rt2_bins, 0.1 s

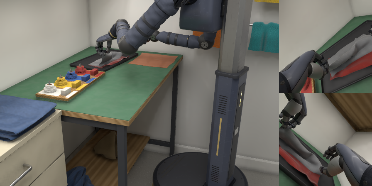R 648 -143 88, 64 11 -76, 72 24 65, 33, tips 15 23 125, 21 70 125, 4 71 126, -12 71 122, -27 73 109. L 637 54 88, 16 2 -99, -98 -14 -16, 0, tips 15 -43 122, 21 -56 125, 4 -55 124, -13 -53 122, -28 -54 109. Base. Camera -602 1447 596, 53 -76 -38, -82 -58 0

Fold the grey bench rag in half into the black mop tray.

0 126 121 128 128 128 125 167 128 128 128 128 128 128 128 128 128 128 128 128 128 128 128 128 121 128 128 127 125 255 128 128 128 128 128 128 128 128 128 128 128 128 128 128 128 128 128 131
